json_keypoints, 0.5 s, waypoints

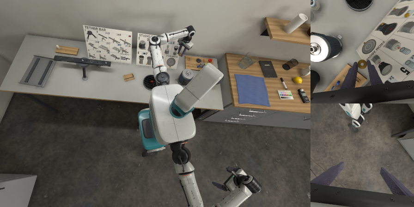R 329 -430 254, 0 0 -100, 90 43 0, 128. L 351 617 188, 0 0 -100, -58 82 0, 32. Base. Camera -192 -190 1218, 18 32 -93, 97 -20 12
{"right": {"points": [329.0, -429.6, 374.3, 262.0, -461.3, 254.4, 395.7, -397.9, 254.3]}, "left": {"points": [351.9, 616.7, 308.4, 336.5, 638.0, 188.5, 366.4, 595.5, 188.3]}, "base": [0.0, 0.0, 0.000]}

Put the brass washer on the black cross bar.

{"right": {"points": [328.8, -429.0, 374.9, 262.1, -460.7, 254.8, 395.8, -397.3, 255.0]}, "left": {"points": [349.7, 617.3, 308.7, 336.3, 636.2, 188.8, 362.9, 598.5, 188.7]}, "base": [-126.1, -10.8, 0.175]}
